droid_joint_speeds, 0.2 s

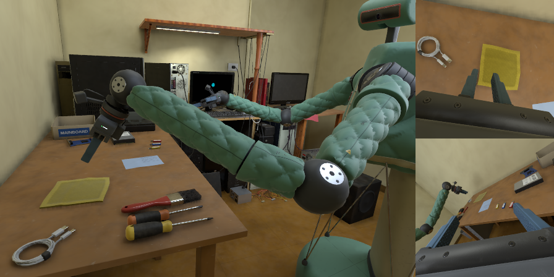R joints 53 30 -49 93 -66 38 -29, 884 30 962, 24 97 -7, 88 -25 -40, 110. L joints 35 62 -9 83 -134 85 32, 815 831 926, 45 28 -85, 59 -81 4, 28. Torso joints 566. Camera 279 1266 1161, 39 -88 -28, -91 -42 3

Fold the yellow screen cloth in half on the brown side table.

[0.00, 0.00, 0.00, 0.01, -0.01, 0.00, 0.01, 0.00, 0.47, -0.15, -0.29, -0.43, -0.20, 0.19, -0.13, 0.75, 0.000]
